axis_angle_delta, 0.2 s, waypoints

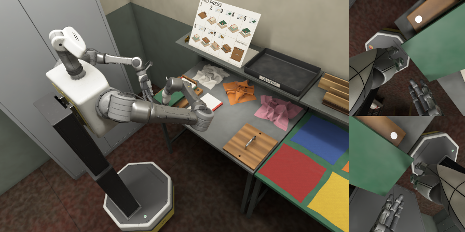R 457 59 938, -8 95 -31, -26 -32 -91, 21, tips 30 104 101, 28 155 104, 6 128 133, -19 154 109. L 457 90 938, -9 -95 -31, 24 -33 92, 21, tips 30 -105 101, 29 -155 105, 6 -128 133, -19 -157 105. Base. Camera -156 -923 2050, 38 53 -76, 70 -70 -14

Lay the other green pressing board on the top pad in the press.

right position: 0.7 0.0 0.0; gripper: 2.1; thumb: 0.0 -0.1 0.1; middle: 0.0 0.1 0.0; ring: -0.1 0.3 -0.4
left position: 0.7 0.0 0.0; gripper: 2.1; thumb: 0.0 0.1 0.0; index: 0.0 0.0 -0.1; middle: 0.0 0.0 0.0; ring: 0.0 0.1 0.0
base: 0.0 0.0 0.0
